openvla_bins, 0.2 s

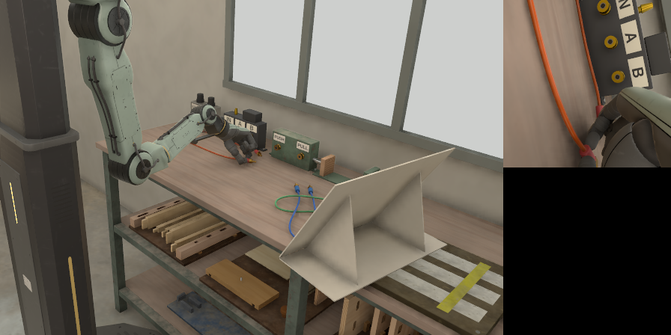R -11 -21 1757, 52 84 17, 38 -40 84, 0, tips 22 42 128, 25 70 130, 8 52 83, -13 49 74. Base. Camera 694, 5 -91 -40

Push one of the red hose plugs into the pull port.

130 106 118 127 127 128 0 128 128 128 128 128 128 128 128 126 128 128 126 128 128 128
